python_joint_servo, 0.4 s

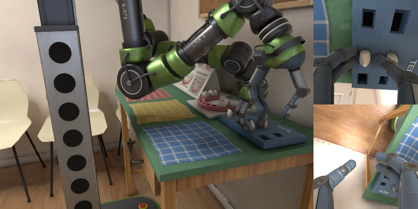R joints 43 -3 133 -14 -91 -163, 334 -496 972, 0 0 -100, -42 91 0, 35, tips 0 -26 145, 12 25 146, -12 26 146. L joints -58 32 58 -35 -69 -117, 461 -267 828, 0 0 -100, 100 -2 0, 33, tips 0 26 146, 12 -25 147, -12 -24 147. Torso joints 642. Base. Camera -52 -913 1147, 26 92 -30, 96 -28 -4
right.servo_j([0.751, -0.055, 2.315, -0.247, -1.597, -2.853])
right.gripper.move(0.035)
right.move_thumb(0.000, -0.026, 0.145)
right.move_index(0.012, 0.025, 0.146)
right.move_middle(-0.012, 0.026, 0.146)
left.servo_j([-1.004, 0.561, 1.018, -0.614, -1.213, -2.039])
left.gripper.move(0.033)
left.move_thumb(0.000, 0.026, 0.146)
left.move_index(0.012, -0.025, 0.147)
left.move_middle(-0.012, -0.024, 0.147)
torso.move(0.642)
base.move(0.000, 0.000, 0.000)

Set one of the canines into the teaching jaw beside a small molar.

right.move_thumb(0.000, -0.027, 0.145)
right.move_index(0.012, 0.026, 0.146)
left.servo_j([-1.005, 0.562, 1.006, -0.617, -1.204, -2.032])
left.gripper.move(0.028)
left.move_thumb(0.000, 0.022, 0.145)
left.move_index(0.012, -0.021, 0.146)
left.move_middle(-0.012, -0.020, 0.146)
